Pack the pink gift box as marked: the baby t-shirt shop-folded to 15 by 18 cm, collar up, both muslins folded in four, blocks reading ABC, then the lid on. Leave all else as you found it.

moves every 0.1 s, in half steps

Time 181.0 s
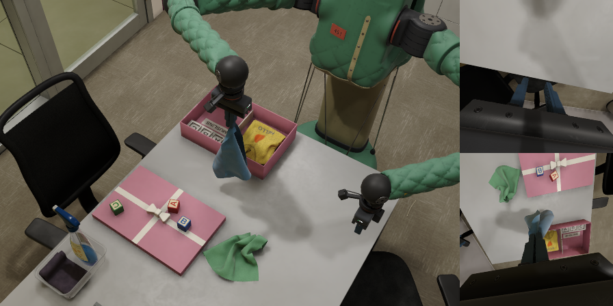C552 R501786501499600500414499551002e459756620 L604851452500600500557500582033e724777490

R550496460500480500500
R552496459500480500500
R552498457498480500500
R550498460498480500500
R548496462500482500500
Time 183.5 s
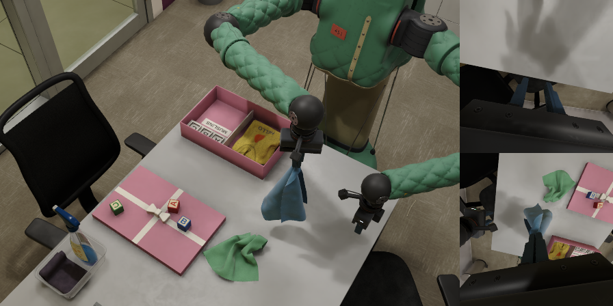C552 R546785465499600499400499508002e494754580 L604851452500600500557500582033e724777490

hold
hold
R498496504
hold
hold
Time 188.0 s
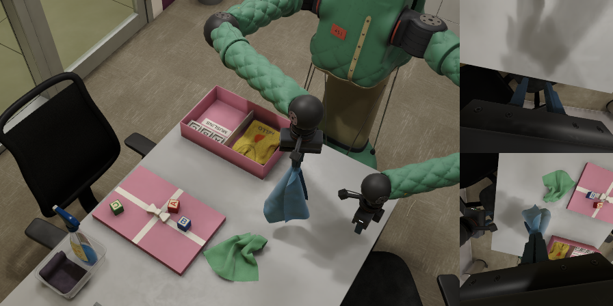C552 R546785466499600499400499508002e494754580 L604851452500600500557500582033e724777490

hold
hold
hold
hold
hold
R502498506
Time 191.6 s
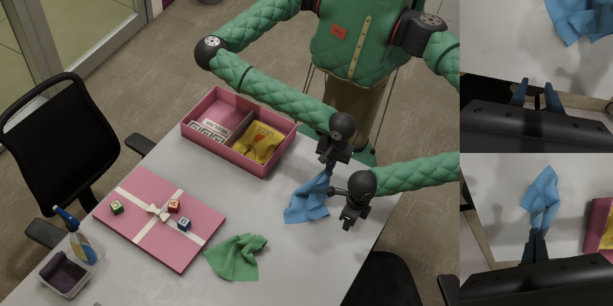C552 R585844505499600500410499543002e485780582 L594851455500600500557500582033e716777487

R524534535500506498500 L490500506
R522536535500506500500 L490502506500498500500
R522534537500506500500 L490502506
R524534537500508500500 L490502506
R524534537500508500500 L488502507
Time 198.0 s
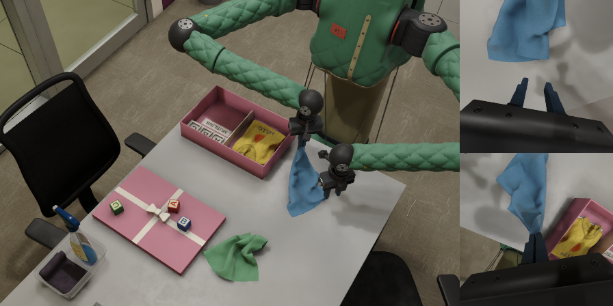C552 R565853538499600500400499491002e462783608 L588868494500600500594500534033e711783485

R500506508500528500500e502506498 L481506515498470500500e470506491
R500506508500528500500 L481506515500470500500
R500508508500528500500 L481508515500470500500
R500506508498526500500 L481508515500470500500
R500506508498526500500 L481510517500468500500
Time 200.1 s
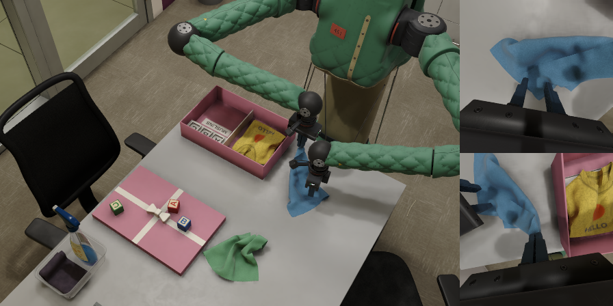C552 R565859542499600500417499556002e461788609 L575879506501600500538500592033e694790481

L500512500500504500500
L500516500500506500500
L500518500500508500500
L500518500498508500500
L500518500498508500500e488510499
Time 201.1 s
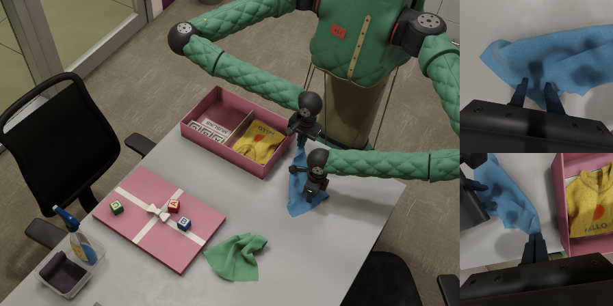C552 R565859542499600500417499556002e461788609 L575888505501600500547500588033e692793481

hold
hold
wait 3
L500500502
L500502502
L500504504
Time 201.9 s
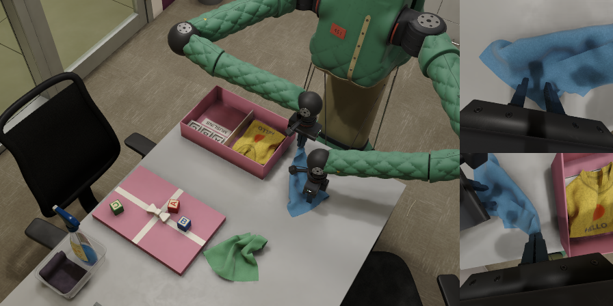C552 R565859542499600500417499556002e461788609 L575888504501600500547499588032e692793481

L500504504
hold
hold
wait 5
L500504504500500500493
L500502504
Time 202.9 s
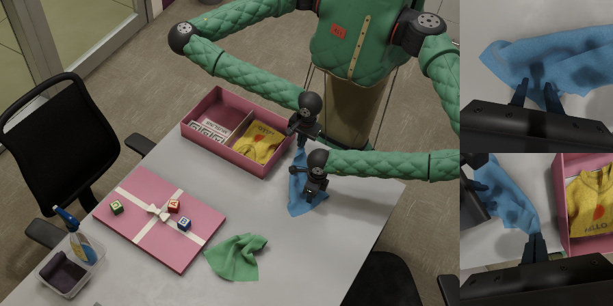C552 R565859542499600500417499556002e461788609 L575888505500600500547500588026e692794481

hold
hold
L500502502500500500496
hold
hold
hold
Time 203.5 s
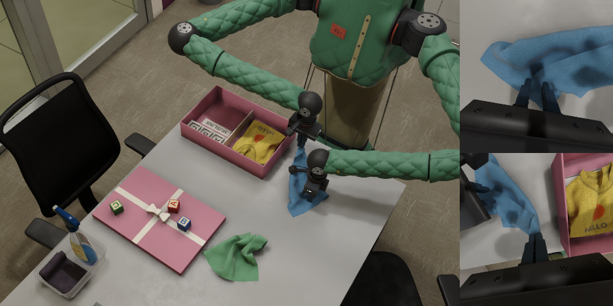C552 R565859542499600500417499556002e461788609 L575888504500600500547500588022e692794481

L500504504500500498494
hold
hold
L500502502
L502502502500500500495
hold
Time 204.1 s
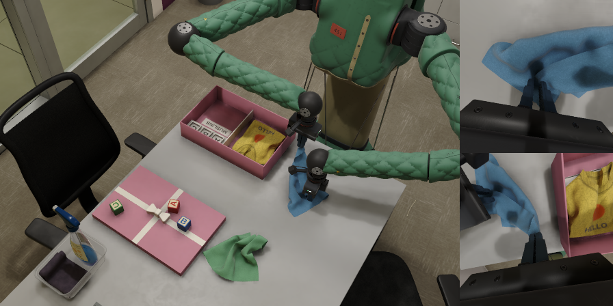C552 R565859542499600500417499556002e461788609 L575888504500600500547500588012e692794481

hold
L500502504
L500504504500500500494
L500502504500500500494
hold
hold
L502504504
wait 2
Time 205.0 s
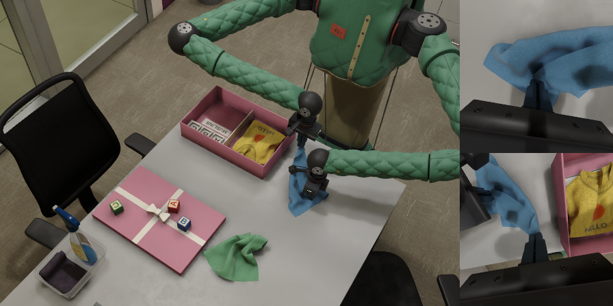C552 R565859542499600500417499556002e461788609 L575888504500600500547500588004e692794481

L500502504
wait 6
L502504504
hold
hold
L500502502
hold
hold
hold
L502504504
hold
hold
L500502504
hold
hold
hold
hold
hold
L502504502
hold
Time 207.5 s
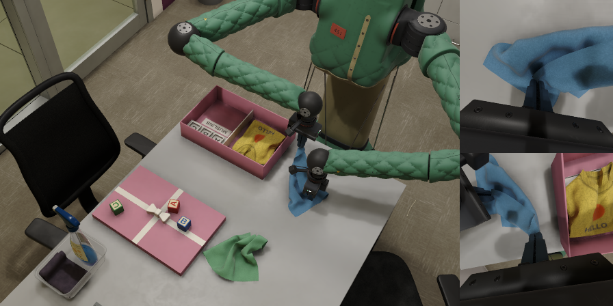C552 R565859542499600500417499556002e461788609 L575888504500600500547500588003e692794481

hold
L500502504
hold
hold
L500504504
hold
hold
L502502502
hold
L500504504
hold
L500502504
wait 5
L500504504
hold
hold
L500502504
hold
hold
hold
R500496504 L500500502
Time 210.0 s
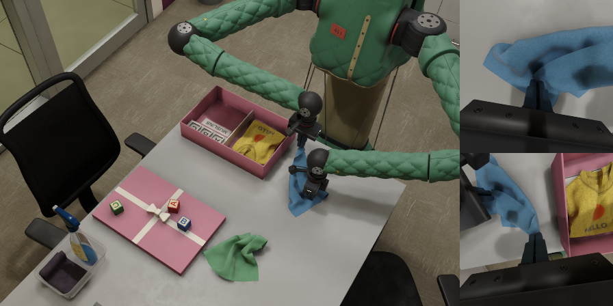C552 R565859542499600500417499556002e461788609 L575888504500600500547500588003e692794481

R500492504 L500494502
R502488502 L500484502500502500495
R502486502e502492498 L498474500500504500500e496502500
R502482502 L496462498500506500500e496486498
R504476502 L494454496500506500500
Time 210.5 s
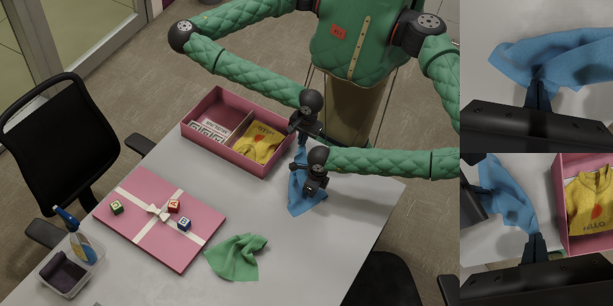C552 R566856542499600500417499556002e461785609 L574882504500600500550500586001e693792481

R504474500 L492448494500508500500
R504470498 L490446492500510498500
R506470498 L486448491500512498500
R508470496 L481448487500514500500
R508472494e508486490 L479450487500514500500e484478497
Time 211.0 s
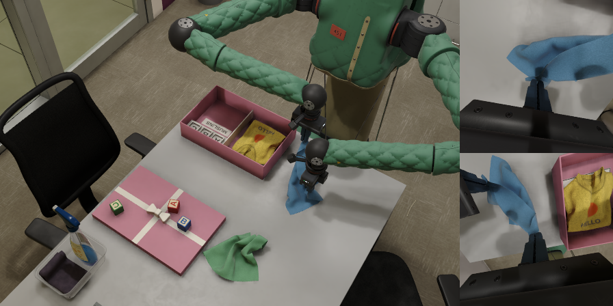C552 R568849541499600500417499556002e462782608 L571869500501600500559500581001e692786481

R510472494 L477448487500516500500e478476497
R510470492 L475452487500518500500
R510472492 L475456485500518500500
R510472492 L473454485500518500500
R510470490 L473450485498518500500
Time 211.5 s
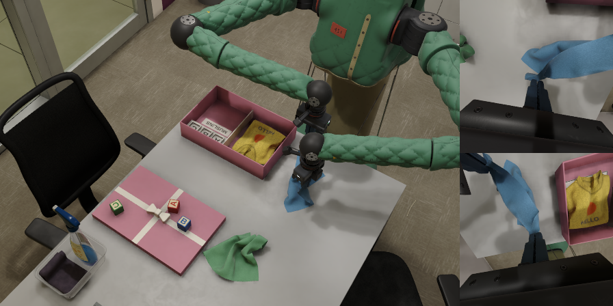C552 R570842538499600500417499556002e464777605 L564856496501600500572499569001e687779481

R510470490 L475452487498518500500
R510470490 L475452489500520500500
R510468492 L477450487500520500500e472480501
R510468492 L479450489500520500500
R510468490 L479448489500520500500
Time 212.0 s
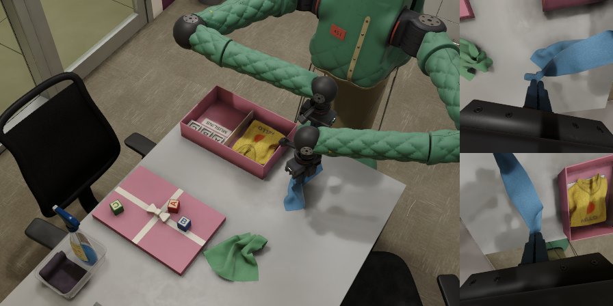C552 R573834534499600500417499556002e467774602 L558843492501600500584499555001e683774481

R510464490 L479444489500522500500
R510468490e511486487 L484448491500522500500
R509466488 L483448489500522500500
R509464488 L483446489498522500500
R508466490 L484448491498522500500
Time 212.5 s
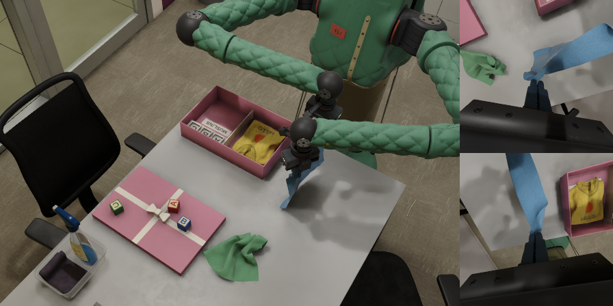C552 R575825530499600500417499556002e470768599 L553830488500600500593500536001e679768481

R508468490 L484452493500522500500
R508470490 L486456495500520500500e476488501
R506474492 L488462495500518500500e480490501
R504480496 L492468496500514500500e482494501
R504486498 L496478498500508500500
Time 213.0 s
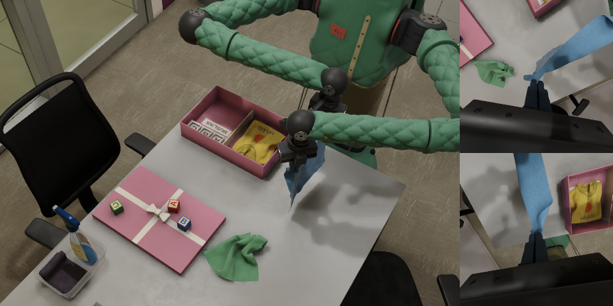C552 R577819527499600500417499556002e473764597 L550820486501600500598499520001e676764482

R502490500 L496486500500504500500
hold
R500496502 L498496504
hold
hold
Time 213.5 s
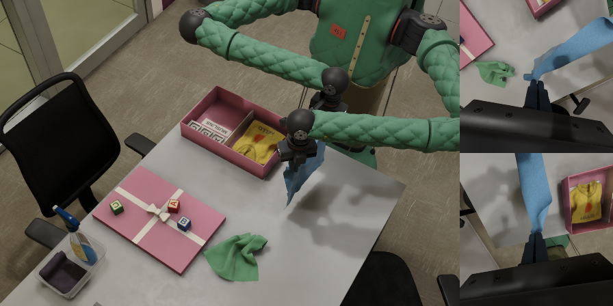C552 R577818527499600500417499556002e473764596 L550819485501600500598499519001e676763482

hold
hold
hold
hold
hold
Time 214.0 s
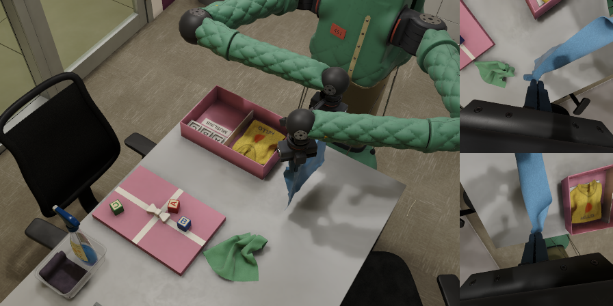C552 R577818527499600500417499556002e473764596 L550819485501600500598499519001e676763482

hold
hold
hold
hold
hold
hold
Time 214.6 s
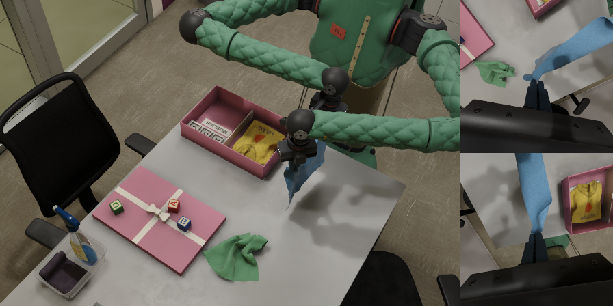C552 R577818527499600500417499556002e473764596 L550819485501600500598499519001e676763482

R500500502
R500502502 L498498500500502500500
R498508502 L496498498
R498514502 L494500496
R500520502500500498500 L494502494498500500500
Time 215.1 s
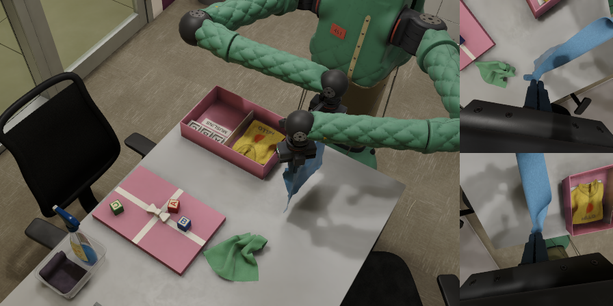C552 R577821527499600500417499556002e473765596 L549820484501600500598499518001e675763482

R500524502 L492506492
R498526502 L492508492
R500530500 L494510492500500502500
R504530498 L498514494
R506530496 L502518494
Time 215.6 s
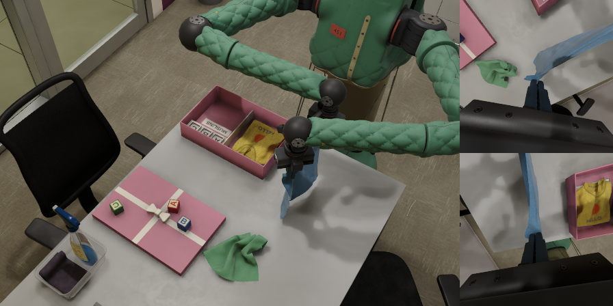C552 R578830526500600500417500556002e473770595 L547824482500600500598500518001e674766482

R512526493 L508518492
R516522491 L514520489
R520518489 L517520487e506514498
R520518489 L519520487
R522520489 L521520487
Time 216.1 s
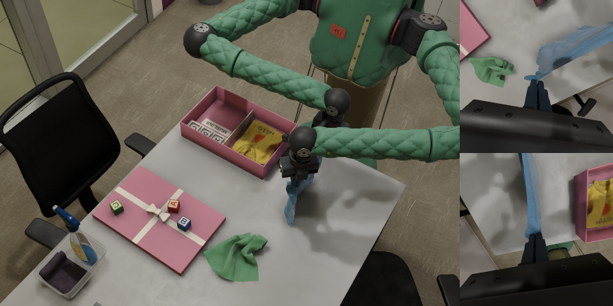C552 R582836522500600500417500556002e476774591 L552830478500600500598500518001e678768481

R522520489 L520522489
R522520489 L520518489
R522520489 L521518487498500500500
R524518489 L521518487
R524518489 L521518487
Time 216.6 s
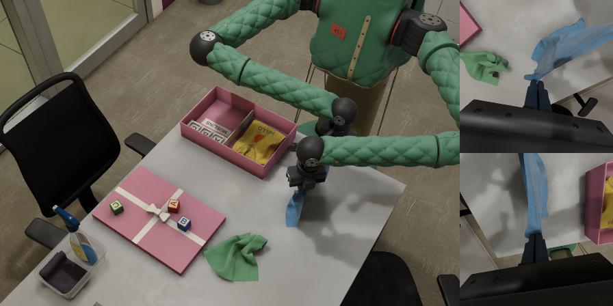C552 R588843518500600500417500556002e482777585 L558836474500600500598500518001e684772481

R522518489 L521518487
R521518487 L521518487e508512500
R523516487 L521516487
R524518489 L521514487
R524518489 L521516487
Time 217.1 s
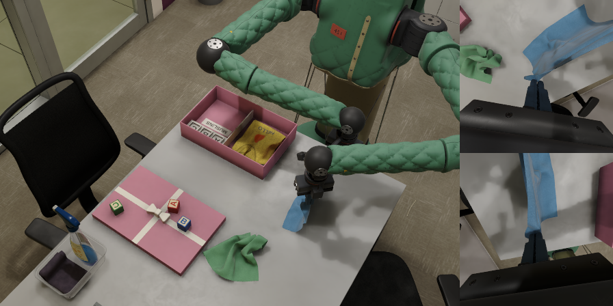C552 R594848514500600500417500556002e487781580 L564842469500600500598500518001e689774481

R523518487e525516479 L521518487
R523516487e523512481 L521518487
R522516489 L521518487
R522518489 L523518487
R521518487 L521516487
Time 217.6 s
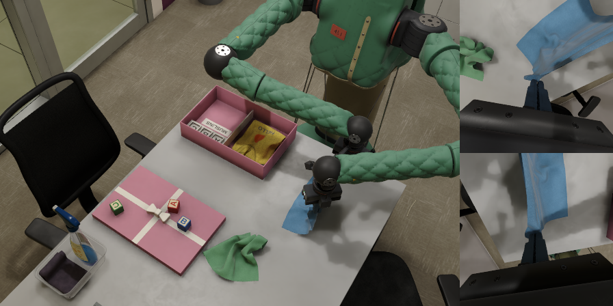C552 R601854509500600500417500556002e493783575 L570848465500600500598500518001e695778482

R523518487 L521516487e506512500
R524518489 L521518487e504508500
R524518489 L521518487e504512500
R524518489 L521518487
R521516487 L521516487
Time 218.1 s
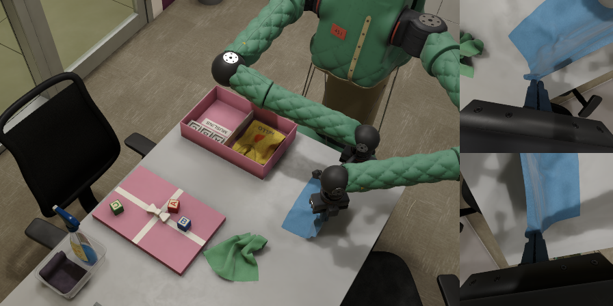C552 R607860505500600500417500556002e500787570 L577854461500600500598500518001e700780483

R521518487 L521516487
R522518489 L519516487
R520514491 L518514489
R514510493 L514510491
R512508495 L510508494
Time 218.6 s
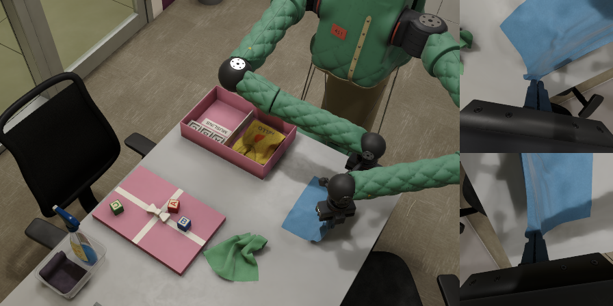C552 R612865502500600500417500556002e505790567 L582858457500600500598500518001e704782483

R508506498 L506504496
R506502500 L504500498
hold
hold
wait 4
R498498504 L498498504
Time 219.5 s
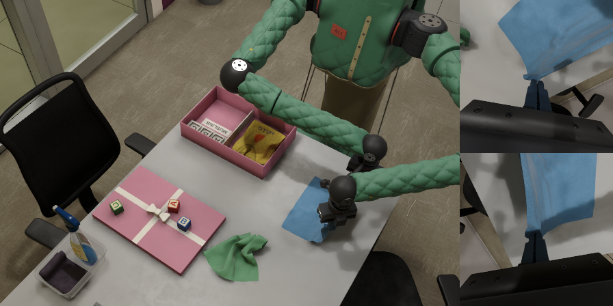C552 R613865501500600500417500556002e507791566 L582859456500600500598500518001e705783483

R496498504500502498500
R492498506 L494496506
R488498509498500498500 L490496508
R484500511 L487500513
R480500511498500496500 L485502515
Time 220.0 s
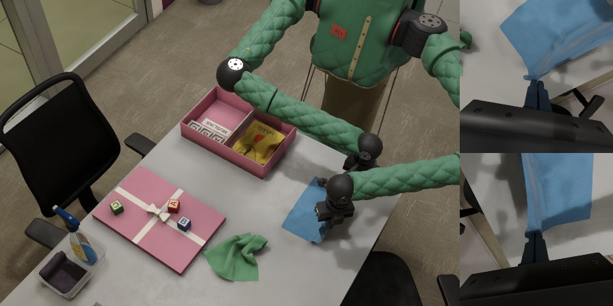C552 R610866502501600499417502556002e504791568 L580860458500600500598500518001e703783483

R478502511498500496500 L483502515
R477504513498500496500 L481502517
R477504513498500496500 L481506517e474504495
R479506513498500496500 L481508517
R483508515498500496500 L481508517
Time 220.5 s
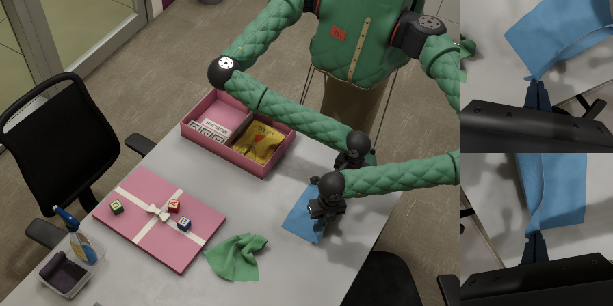C552 R604868505505600497418506556002e496794573 L575862462500600499598500518001e699784482

R483506513498500496500 L481506515
R485510513498500496500 L483512513
R486512511498500496500 L483514513
R486512511496500496500 L483516513
R488510511 L485516513
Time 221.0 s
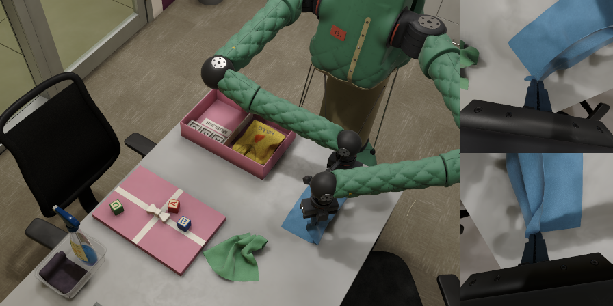C552 R600872508509599494418510556002e490797577 L570867465500600500598500518001e694785481

R488512511498500496500 L485516513
R488512511498500496500 L486514511
R486512511498500496500 L484516511
R488512511498500496500 L485516513
R488512511498500496500e489512513 L483516513
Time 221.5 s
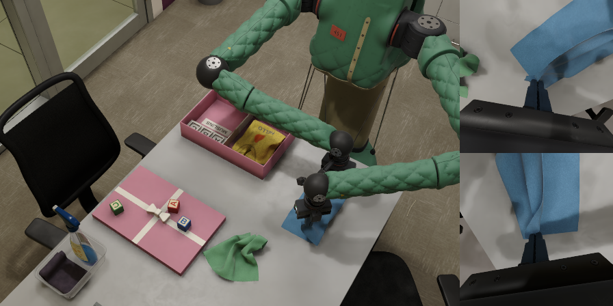C552 R597876510512599492418514556002e486801581 L566872468500600499598500518001e690788481

R488510511496500496500e487512515 L483514513
R488510511 L483512513
R486514511498502498500 L485516515
R486510509498502496500 L483514513
R486510511498500496500 L483514513
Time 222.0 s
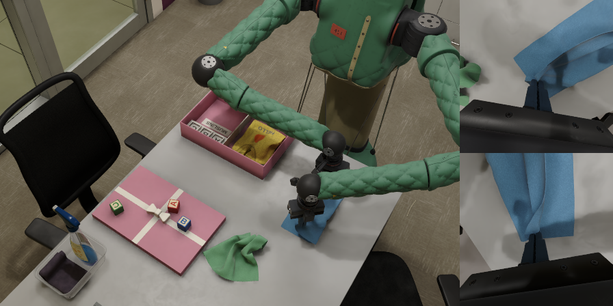C552 R593880512515598490419518556002e482803585 L561877470500600500598500518001e684790480

R486510511 L485514513
R488510511498500496500 L485514513
R488512511498500496500 L485516513
R488512511496500496500 L485516513
R488512511496500496500 L487516513
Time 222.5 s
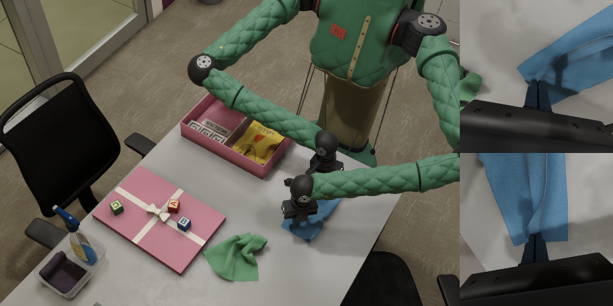C552 R590884514518598487419522555002e478806590 L557882473500600500598500518001e680793480

R490510508498500496500 L488514511
R492506506498500496500 L490510508
R494504506 L492508506
R496502506 L494504506
R498500504
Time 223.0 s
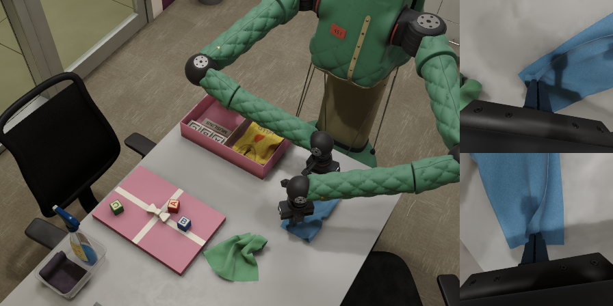C552 R588886515520597486420524555002e475809593 L555885475500600500598500518001e677795480

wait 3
L498498502
R500498504498500498510 L498500502500500500510
R500498504498500498506 L500504502500500500506
R498498504500500500520 L500506502500500500528
R496492502 L498504502
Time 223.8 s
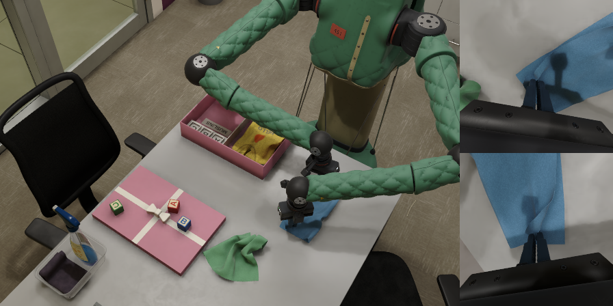C552 R588886516521597486420525555005e475809593 L555887475500600500598500518005e677796480

R496488504 L494502502500500500532
R498484504500500502500 L494500502
R500482502502500504500 L496498502500500500503
R504482500502500504500
R504482500504500504500 L500494502
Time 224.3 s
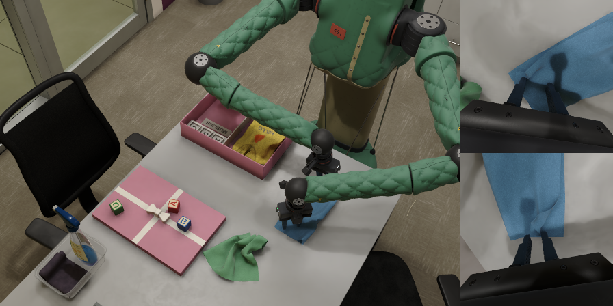C552 R588883516518597487420522555022e476807592 L554887474500600500598500518040e676796480

R506484502504500506500 L502490502500498500500
R508484500504500506500 L504486502e492498500
R508488500504500506500 L506484502e492494498
R508490498502500506497e519492479 L506482502500498500500
R510492498504500506500 L506482502
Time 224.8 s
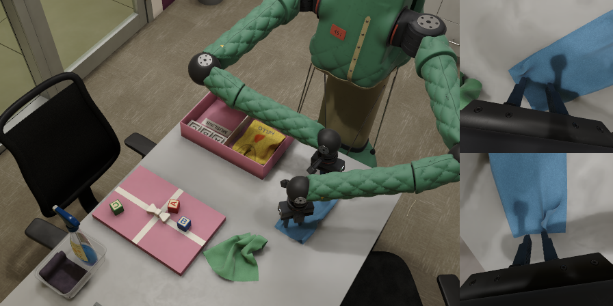C552 R590880515513599491419516556019e479803588 L555885474500600500598500520040e677794480

R508488496502500506500 L504478502500498500500
R508498500502500504500 L508486504500496498500
R508494498502500504500 L508484504500496498503
R508494498504500506500 L508484504500498500500
R508496500504500506497 L508484504500496500500
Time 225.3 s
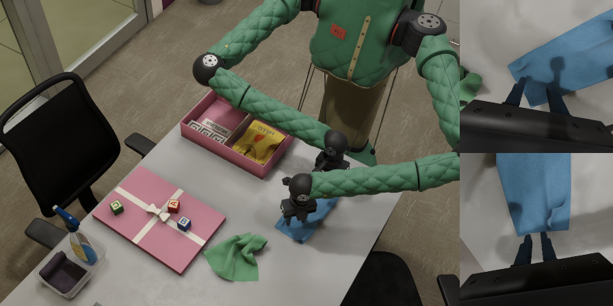C552 R592879513508599494418510556019e484800583 L557881474500600500597500522043e679792480

R508498500502500504500 L510484504
R506498498502500504500 L510484504500496500500
R506498498502500504500 L510484504500494500500
R508498500502500504500 L510486504500494500500
R506498500502500504500 L510486506500496500500
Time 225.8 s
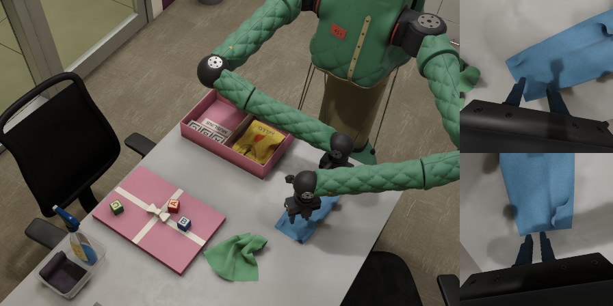C552 R594879512505600497418505556016e487799580 L560877475500600501596500527043e683790480

R506498498502500504500 L510486506498496500500
R506498500 L512488505498494500500
R506500500502500502497 L512488505500494500500
R504500500502500502500 L512488505500494500500
R506500500 L512488505500494500500
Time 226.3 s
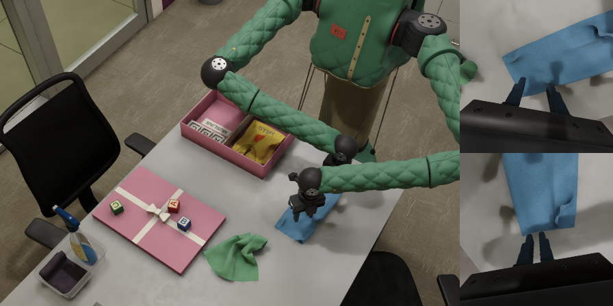C552 R596879511502600499418502557013e490798577 L563875475500600500595500532043e686789480

R504500500500500502500 L510490506500494500500
L508492504
R502498502 L504494504500498498500
R502498502 L502494504
hold
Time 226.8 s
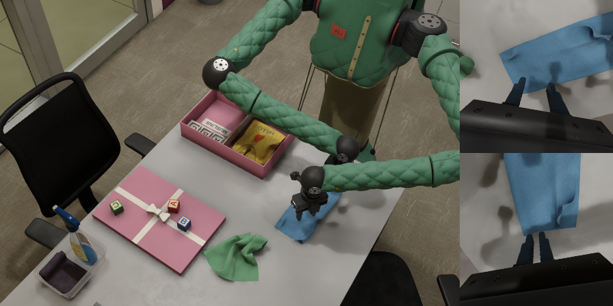C552 R597880511501600499417501556013e492799577 L565874476500600500594500535043e688789481

hold
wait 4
R500498500
hold
hold
R500496504
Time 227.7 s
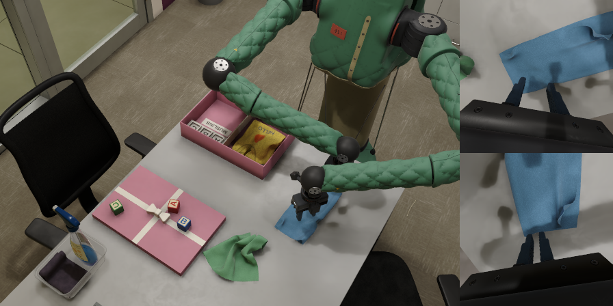C552 R597880511501600499417501556013e492799576 L565874476500600500594500535043e688789481

hold
R500498502 L500496500500498500500
R498500500500500502500 L502496498
R496504498 L504498494500496500500
R496506496 L504498490500492500500
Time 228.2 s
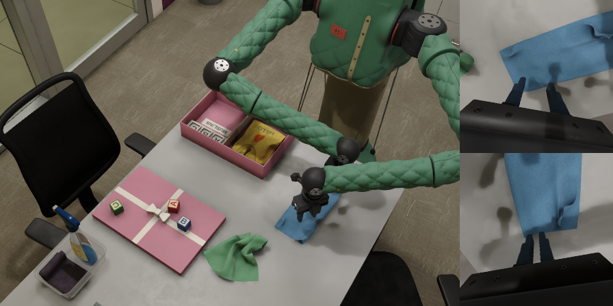C552 R596881510500600500418500557013e492799576 L566874475500600500593500537043e689789481

R492510496 L505496484500490500500
R490512498 L505496480500488500500
R488512499500500502500 L507496480498486500500
R484510501 L509496482498484500503
R482508505 L509496484500484500500
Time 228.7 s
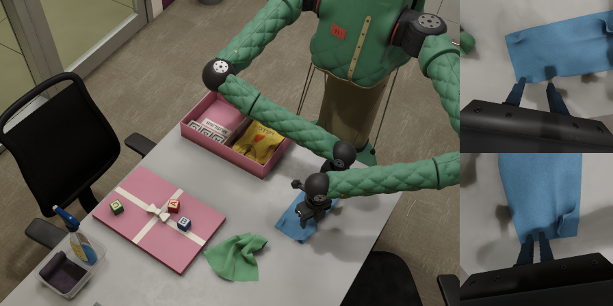C552 R593885509499600500418499557013e491800577 L568874469500600500587500549043e690789481

R480506509 L507498488500484500500
R479502513 L506498492500486500500
R477500515 L506496496500488500500
R479500517 L506496498500488500500
R481498517 L506498500500488500500
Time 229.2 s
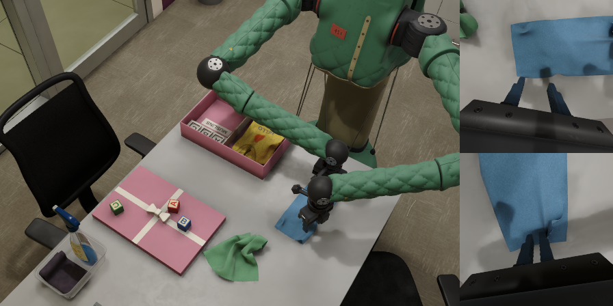C552 R587886512499600500417500557013e487801581 L570874466500600500580500560046e692790481

R481498517 L506498500500490500500e490500498
R481498517 L504496500498490500503e490498498
R481498519e487502513 L504494500498490500500
R481496519e487498513 L504496500500490500500
R483496519 L504496500500490500500
